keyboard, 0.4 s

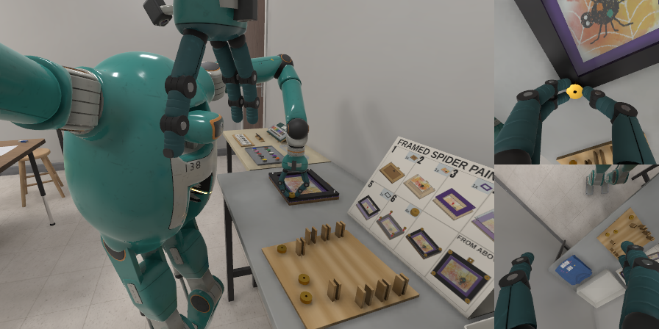R -35 69 302, 0 100 0, 42 0 91, 126, tips 0 -75 146, 12 74 147, -12 74 147. L 163 458 882, -2 100 -2, 97 1 -26, 17, tips 0 17 145, 12 -16 147, -12 -18 146. Base. Camera 1264, 0 37 93, 100 1 0

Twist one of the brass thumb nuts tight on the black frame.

L> s2 k1 e47 l1 x15
